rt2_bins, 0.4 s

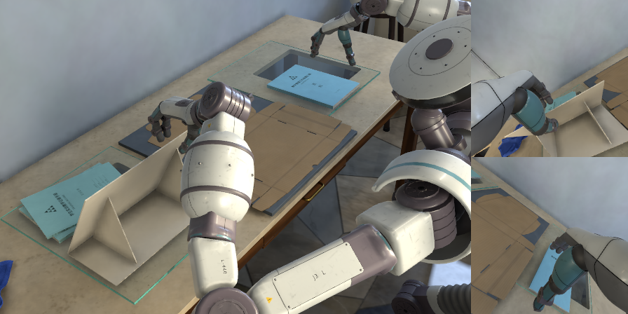R 646 -505 231, 0 0 -100, 100 0 0, 119, tips 21 -14 152, 30 130 154, 6 130 155. L 700 285 331, 35 -2 -94, -93 5 -35, 39, tips 21 -27 153, 30 -86 155, 6 -87 154. Base. Camera -88 1137 1102, 47 -66 -59, -83 -55 -4

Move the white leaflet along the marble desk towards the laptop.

0 128 128 128 128 128 128 0 128 128 128 128 128 128 128 128 128 143 148 129 128 112 126 192 128 126 128 128 131 128 128 131 127 128 128 128
